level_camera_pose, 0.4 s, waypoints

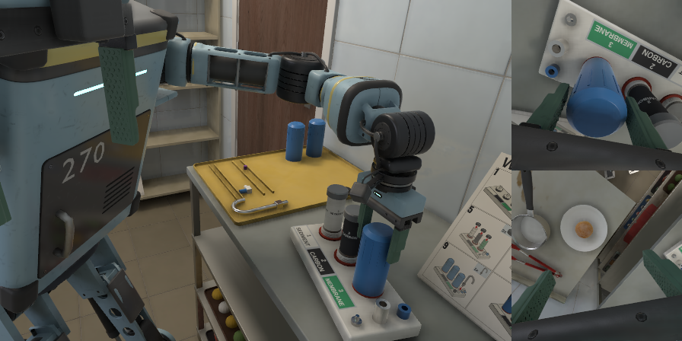R -120 104 222, 0 100 0, 30 0 95, 110. L 233 400 530, 1 100 0, -42 0 91, 67. Base. Camera 536, 2 44 90, 100 -4 0
R470526305500600500530500595110 L558600383501600500458500591067 B500500500

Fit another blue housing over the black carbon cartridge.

L558588384501600500458500591067
